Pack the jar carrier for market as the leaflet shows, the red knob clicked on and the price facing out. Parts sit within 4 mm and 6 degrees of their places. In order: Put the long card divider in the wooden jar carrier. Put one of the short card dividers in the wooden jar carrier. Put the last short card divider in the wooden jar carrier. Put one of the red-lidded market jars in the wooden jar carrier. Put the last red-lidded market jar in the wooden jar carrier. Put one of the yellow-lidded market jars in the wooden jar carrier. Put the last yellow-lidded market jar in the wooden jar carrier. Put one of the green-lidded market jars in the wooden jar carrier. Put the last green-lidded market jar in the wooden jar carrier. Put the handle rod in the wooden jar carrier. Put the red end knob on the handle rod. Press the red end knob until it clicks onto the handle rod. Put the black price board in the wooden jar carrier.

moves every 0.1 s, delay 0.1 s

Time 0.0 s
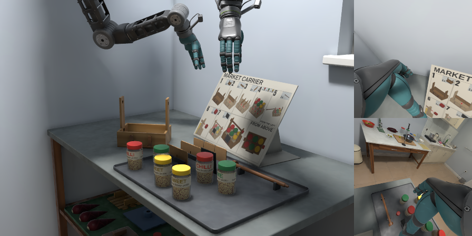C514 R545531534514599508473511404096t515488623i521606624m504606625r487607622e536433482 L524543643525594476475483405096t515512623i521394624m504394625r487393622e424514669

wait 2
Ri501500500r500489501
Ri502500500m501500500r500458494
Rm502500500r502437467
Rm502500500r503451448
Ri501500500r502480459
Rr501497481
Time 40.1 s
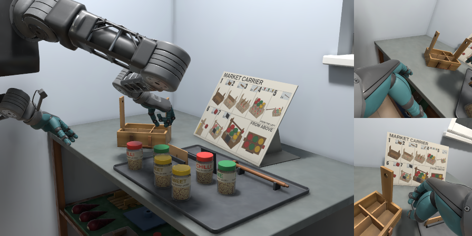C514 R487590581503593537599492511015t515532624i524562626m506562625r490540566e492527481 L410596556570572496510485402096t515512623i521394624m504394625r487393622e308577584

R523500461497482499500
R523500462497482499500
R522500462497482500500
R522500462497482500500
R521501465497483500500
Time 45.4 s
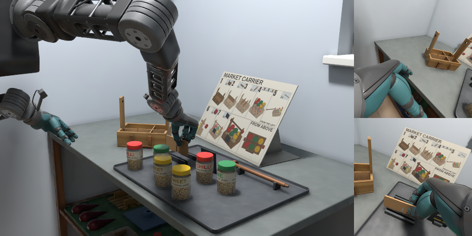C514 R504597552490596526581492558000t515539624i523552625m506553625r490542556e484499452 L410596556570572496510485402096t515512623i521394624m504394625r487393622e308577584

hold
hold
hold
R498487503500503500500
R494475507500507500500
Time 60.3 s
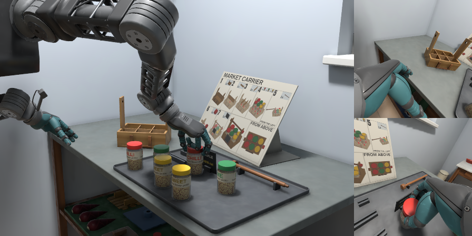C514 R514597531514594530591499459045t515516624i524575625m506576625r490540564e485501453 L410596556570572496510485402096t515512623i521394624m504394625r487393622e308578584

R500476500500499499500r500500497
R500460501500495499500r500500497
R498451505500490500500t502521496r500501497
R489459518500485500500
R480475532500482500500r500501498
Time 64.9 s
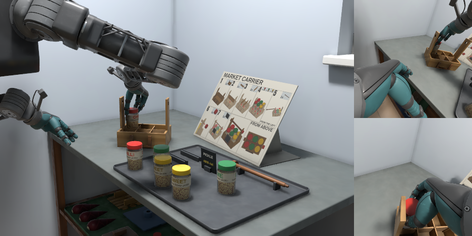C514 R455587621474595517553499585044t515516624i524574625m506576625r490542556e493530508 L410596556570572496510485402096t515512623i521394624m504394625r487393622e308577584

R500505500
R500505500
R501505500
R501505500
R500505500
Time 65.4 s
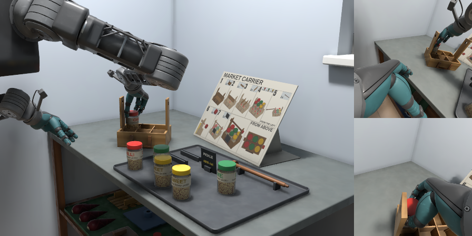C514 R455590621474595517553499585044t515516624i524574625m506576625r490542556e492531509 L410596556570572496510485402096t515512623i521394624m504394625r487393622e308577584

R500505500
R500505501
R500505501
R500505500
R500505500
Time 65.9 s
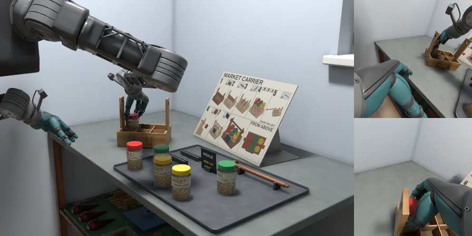C514 R455593621474595517553499585044t515516624i524574625m506576625r490542556e492533509 L410596556570572496510485402096t515512623i521394624m504394625r487393622e308577584

R500505500
R500505500t503521496r500501500
R500505500
R501505500
R500505500e500499501
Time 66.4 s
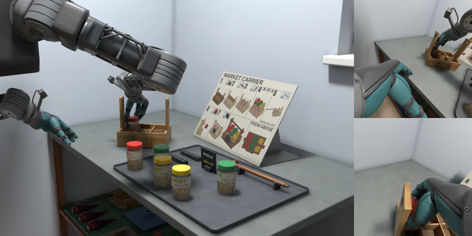C514 R455596621474595517553499585044t516516624i524574625m506575625r490543556e491534509 L410596556570572496510485402096t515512623i521394624m504394625r487393622e308577584

hold
Rt500521496m499490498
R500499500500500500500
hold
R501500500
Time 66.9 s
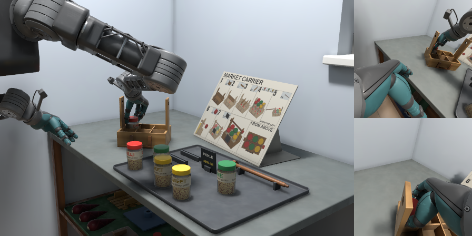C514 R455596621474595517552499585044t517516624i524574625m505575626r490543556e491534509 L410596556570572496510485402096t515512623i521394624m504394625r487393622e308577584

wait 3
Rt500513498i499494499m500494498
Rt500502500i500499500m500499500
Rt500498500i500502500m500502500
Rt500497500i500504500m500504500
Rt500495500i500508500m500508500r500499501
Rt499495500m500506500r500499505
Rt499499500m501503500r500497507
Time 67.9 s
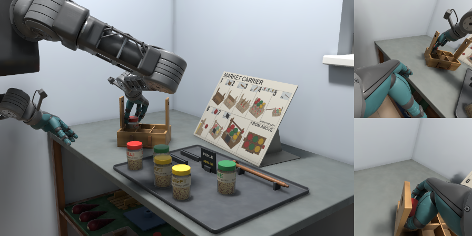C514 R455596621474595517552499585056t517510624i524581625m505582626r490543557e491534509 L410596556570572496510485402096t515512623i521394624m504394625r487393622e308577584

Rt499501500r500498507
R500496499r500499505
R500485498
R501474493500498501500
R503468481501495503500
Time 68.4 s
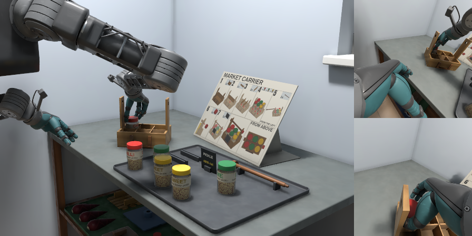C514 R455593620474595517552499585058t516510624i524583625m506583626r490540565e492533508 L410596556570572496510485402096t515512623i521394624m504394625r487393622e308577584

R507472466501492505500
R509484453501489506500
R510495447501487507500
R510501445501487508500
R510501444501487508500
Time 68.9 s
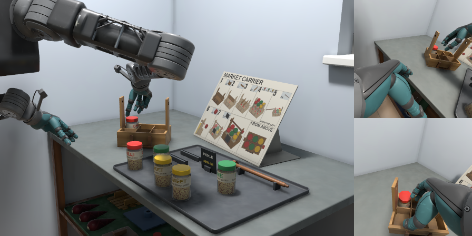C514 R459584600463592514537501593058t516510624i524583625m506583626r490540566e496522489 L410596556570572496510485402096t515512623i521394624m504394625r487393622e308577585

R510501444501487508500
R511501445502487508500
R511501446502487508500
R510501447501488508500
R510501446501487508500
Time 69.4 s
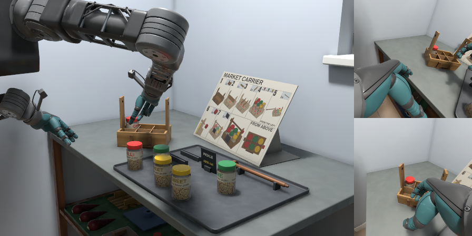C514 R463584572449586506516502599058t516510624i524583625m506583626r490540566e491508464 L410596556570572496510485402096t515512623i521394624m504394625r487393622e308577584

R510501446501487508500
R511501446502487508500
R509502450502488508500
R507507460501490507500
R505511472500492505500
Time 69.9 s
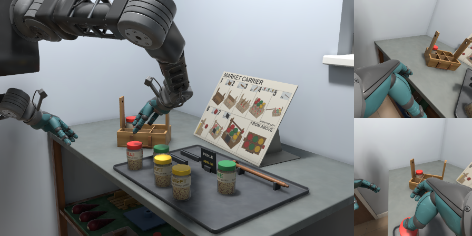C514 R468584546438579497495500600058t516510624i524583625m506583626r490540566e484499451 L410596556570572496510485402096t515512623i521394624m504394625r487393622e308577584

R502508487
R501503496
R500501500500500500500
hold
R500500500
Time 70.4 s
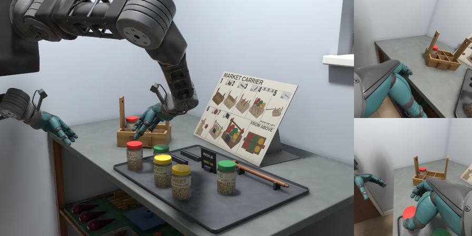C514 R468587541436577494490500600058t516510624i524583625m506583626r490540566e484498451 L410596556570572496510485402096t515512623i521394624m504394625r487393622e308577584

Rt499498500i500502500m500502500
R499504500
R497510501t500498500m500502500
R496516500500499500500t500499500
R496520500
R496521499
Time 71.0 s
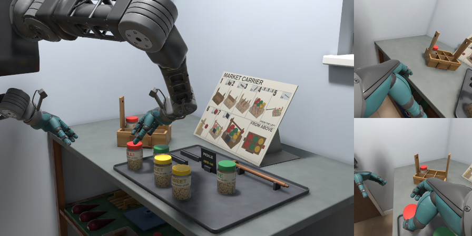C514 R467591541436577493489500599061t515508625i524585625m506585626r490540566e484500452 L410596556570572496510485402096t515512623i521394624m504394625r487393622e308577584

R496519500
R498513500
hold
hold
hold
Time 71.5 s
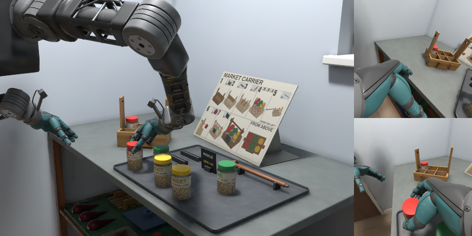C514 R466598541436577493489500599062t515508625i524585625m506585626r490540566e486504455 L410596556570572496510485402096t515512623i521394624m504394625r487393622e308577584

Rt500505500i500495500m500495500
hold
Ri500495500m500495500
Rt500504500i500495500m500495500
Rt500504500i500495500m500495500
Rt500504500i500495500m500499500
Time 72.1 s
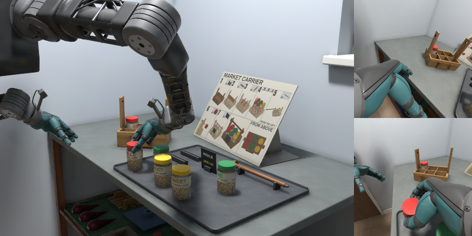C514 R466598541436577493489500599052t515513625i524579625m506580626r490540566e486504455 L410596556570572496510485402096t515512623i521394624m504394625r487393622e308577584

Rt500499500i500498500
Rt500506499i499498500m500496499
Rt501514498i499494499m500492498r500500497
Rt501521496i499490498m500489497
R500497500r500500497
R500487500t501521496i499489498m499488497r500500497
R500473500
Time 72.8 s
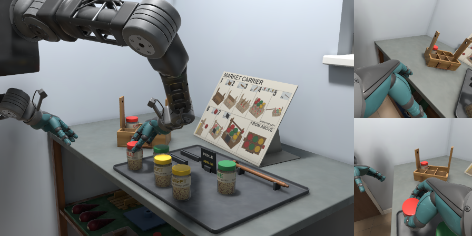C514 R466597541436577493489500599044t515517624i524575625m507577625r490540563e486503455 L410596556570572496510485402096t515512623i521394624m504394625r487393622e308577584

R500458501500501500500t502521496r500500497
R498453508500503500500r500501497
R495462523500509500500
R491477539500515500500
R489490547500519500500r500501498
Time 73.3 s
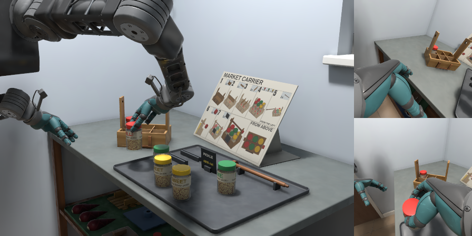C514 R465580544437577497495500600044t514516624i524574625m506576625r490541558e482496449 L411596556570572496510485402096t515512623i521394624m504394625r487393622e308577584

R489497548500520500500
R491500544500518500500
R491500540501516500500
R492500535501514500500
R493499530501513500500
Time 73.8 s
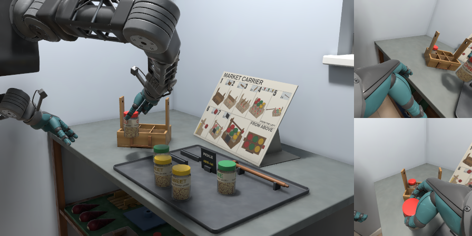C514 R461578567439577516525500597044t514516624i524574625m506576625r490542556e486502455 L410596556570572496510485402096t515512623i521394624m504394625r487393622e308577584

R494499527500512500500
R494499525500511500500
R494500525500512500500
R495500525500513500500
R495500525500515500500
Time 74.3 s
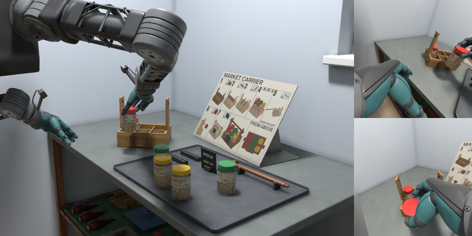C514 R457578582443577528544500590044t514516624i524574625m506576625r490542556e490509463 L410596556570572496510485402096t515512623i521394624m504394625r487393622e308577584

R495499524500517500500
R496499522501519500500
R497499520501520500500
R497499518500521500500
R496499516500521500500
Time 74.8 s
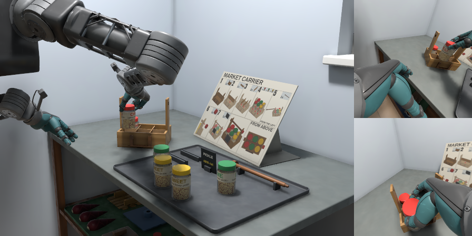C514 R455578594453577544568500573044t514516624i524574625m506576625r490542556e490522470 L410596556570572496510485402096t515512623i521394624m504394625r487393622e308577584

R497499516500520500500
R497500515500520500500
R497500515500519500500
R497505512500516500500
R498510509500511499500
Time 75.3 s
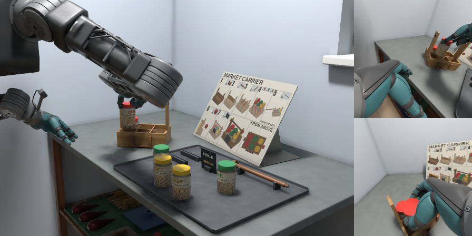C514 R454578602471577557589500545044t514516624i524574625m506576625r490542556e487538482 L410596556570572496510485402096t515512623i521394624m504394625r487393622e308577584

R499509504500506499500
hold
R500500500
hold
hold
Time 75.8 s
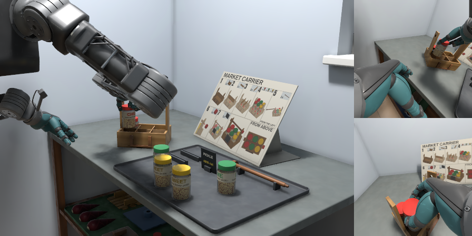C514 R454580605478577560594499535044t514516624i524574625m506576625r490542556e484544486 L410596556570572496510485402096t515512623i521394624m504394625r487393622e308577584

hold
R499500501499500500500t503521496m500489498r500501500
R498501503
R497502504498500500500
R498502503
R499503501
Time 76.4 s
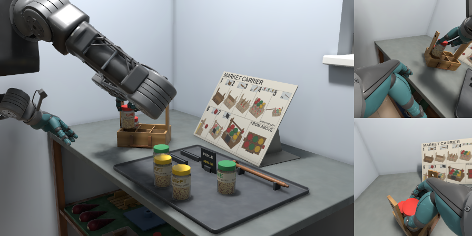C514 R453581606478578559594500535044t515516624i524574625m506576626r490543556e483545488 L410596556570572496510485402096t515512623i521394624m504394625r487393622e308577584

R500505500
R500506500
R500505500
R500505500
R501505500
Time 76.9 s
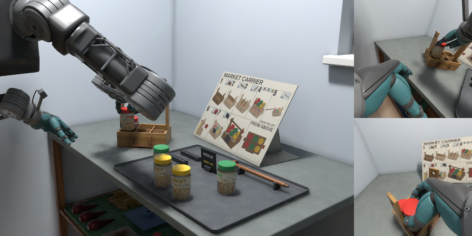C514 R453584606478578558593500535044t515516624i524574625m506576626r490543556e483546488 L410596556570572496510485402096t515512623i521394624m504394625r487393622e308577584

R500505500
R500505500
R500505500
R500505500
R500505500
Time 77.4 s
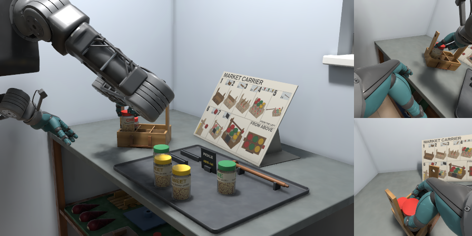C514 R453587606478578558593500535044t515516624i524574625m506576626r490543556e482547488 L410596556570572496510485402096t515512623i521394624m504394625r487393622e308577584

R500506500
R500506499
R500505499
R501505500
R501505501
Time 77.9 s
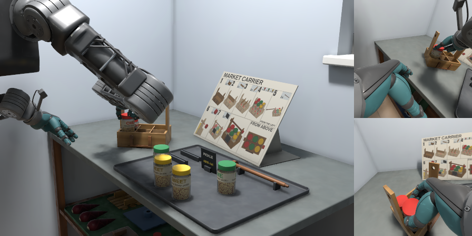C514 R453590606478578558593500536044t515516624i524574625m506576626r490543556e481548487 L410596556570572496510485402096t515512623i521394624m504394625r487393622e308577584

R500505500
R500505500
R500505500
R500505500e501499501
R500505500
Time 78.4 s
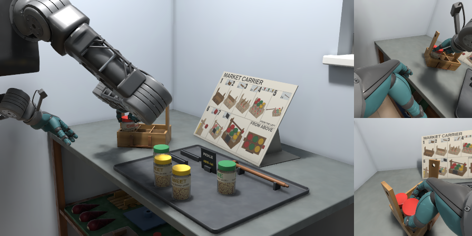C514 R453593606478578558593500536044t515516624i524574625m506576626r490543556e480549487 L410596556570572496510485402096t515512623i521394624m504394625r487393622e308577584

R501505500t501521496
R500505500
R500505500
R500505500
R500505500
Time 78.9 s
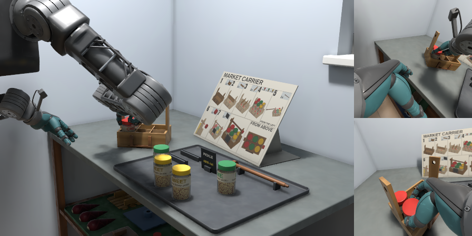C514 R453595606478578558593500535044t515516624i524574625m506576626r490543556e480549487 L410596556570572496510485402096t515512623i521394624m504394625r487393622e308577584

R500505500
R500504500
hold
R500499499
hold
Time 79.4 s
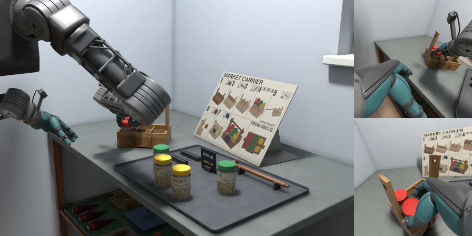C514 R453597606478578559593500536044t515516624i524574625m506576626r490543556e480550487 L410596556570572496510485402096t515512623i521394624m504394625r487393622e308577584

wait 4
R501500500t501515498i499493499m500492498
Rt500504500i500498500m500498500
Rt500499500i500501500m500501500
Rt500497500i500503500m500504500
Rt500496500i500506500m500506500
Rt500495500i500507500m500506500r500498504
Rt500498500r500497506
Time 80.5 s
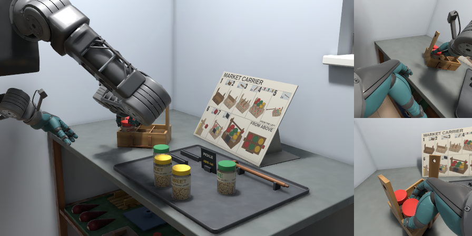C514 R453596606478578558593500536052t515512625i524578625m506580626r490543556e480550487 L410596556570572496510485402096t515512623i521394624m504394625r487393622e308577584

Rm500501500r500497507
R499498500t500501500m500500499r500499505
R499487500500499500500r500500504
R500474500500497499500
R501461500501491498500
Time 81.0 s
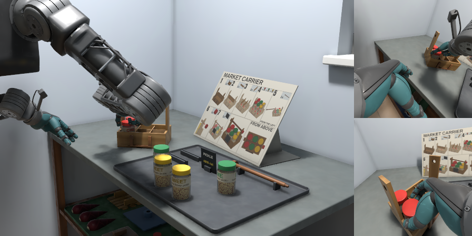C514 R453595606478578558593500536058t515510625i524583625m506583625r490540565e480549487 L410596556570572496510485402096t515512623i521394624m504394625r487393622e308577584

R502456499501486497500
R503460495501482496500e520465487
R505469491502481495500
R507483485502480495500
R509493480502480496500
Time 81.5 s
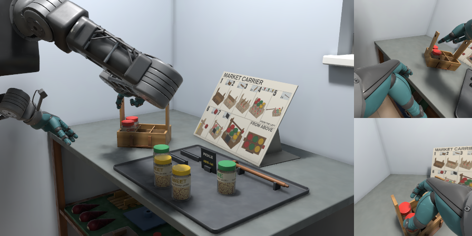C514 R454576604469579553582494556057t515511625i524583625m506583625r490540566e488536482 L411596556570572496510485402096t515512623i521394624m504394625r487393622e308577584

R510498477502481496500
R510499476502481496500
R510500476501480496500
R510501477501480496500
R510500479502482496500
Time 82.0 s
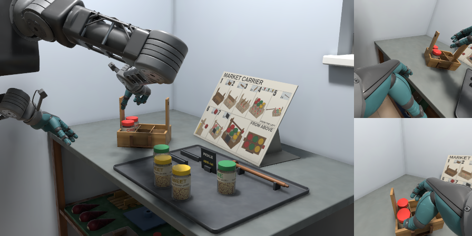C514 R457574594460580545561487578057t515511625i524583625m506583625r490540566e490518468 L410596556570572496510485402096t515512623i521394624m504394625r487393622e308577585

R508500480502483497500
R507500482501485497500
R506499486501488497500
R505500489501491497500
R504500490501491498500
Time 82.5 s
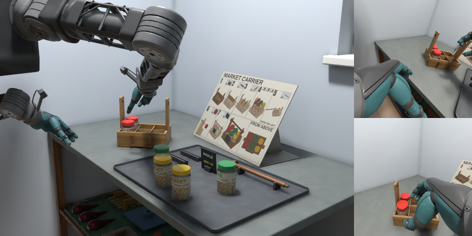C514 R462574583453582533533482593057t515511625i524583625m506583625r490540566e490507461 L411596556570572496510485402096t515512623i521394624m504394625r487393622e308577584

R505501488501490498500
R506500486501488497500
R506500484501486497500
R506499482501484497500
R508499480502482496500
